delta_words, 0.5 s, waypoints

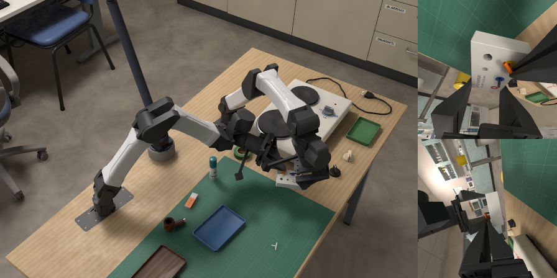R 217 1090 974, 90 21 -39, -16 98 15, 3. L 282 1113 945, 38 93 2, 12 -7 99, 56. Camera 1212, -1 70 71, 100 2 0

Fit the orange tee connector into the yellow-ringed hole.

R right 0 open 15 L right 0 tipaway 0 close 10
